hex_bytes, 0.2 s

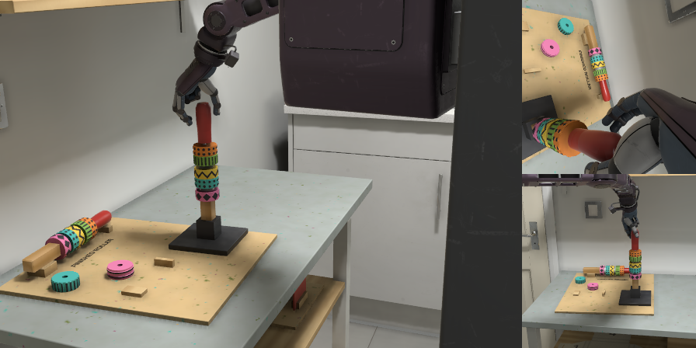R -123 257 1272, 21 91 35, -96 25 -7, 44, tips 13 11 105, 20 68 106, 5 68 105, -8 34 55, -18 33 50. Base. Camera 541, -1 29 96, 100 2 0

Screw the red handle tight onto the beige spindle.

80F7F57FE61F5C83B2751800800800800800800800800800800800800800800800800800800
